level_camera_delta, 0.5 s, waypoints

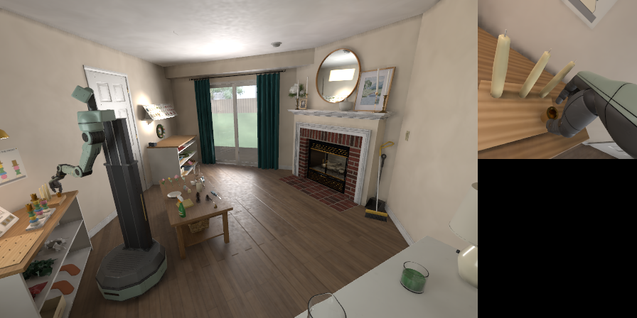R -1759 761 1729, 0 100 0, -98 0 17, 26, tips 20 24 148, 20 87 150, 8 52 89, -14 48 79. Base. Camera 853, -1 29 96, 100 4 0

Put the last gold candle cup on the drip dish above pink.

R500525500500500500501t500500500i500500500m499500500r500500500 B500500500
